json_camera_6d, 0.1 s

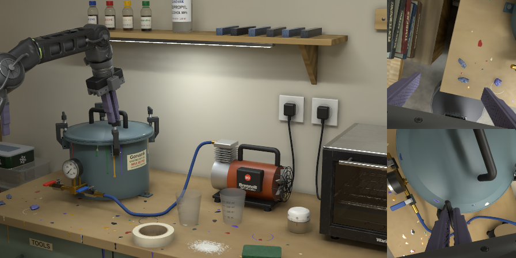R -245 -36 1852, 14 89 44, 60 -43 67, 9. L -646 1 1942, 1 97 23, 87 10 -48, 110. Camera 663, -1 -97 -23
{"right": {"position": [-0.245, -0.036, 1.852], "rotation": [-0.784, -0.171, 0.597, 0.604, -0.432, 0.670], "gripper": 0.009}, "left": {"position": [-0.646, 0.001, 1.942], "rotation": [0.488, -0.202, 0.849, 0.873, 0.103, -0.477], "gripper": 0.110}}

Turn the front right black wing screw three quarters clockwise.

{"right": {"position": [-0.245, -0.035, 1.854], "rotation": [-0.456, -0.346, 0.820, 0.879, -0.318, 0.355], "gripper": 0.007}, "left": {"position": [-0.646, 0.001, 1.942], "rotation": [0.488, -0.203, 0.849, 0.873, 0.103, -0.477], "gripper": 0.110}}
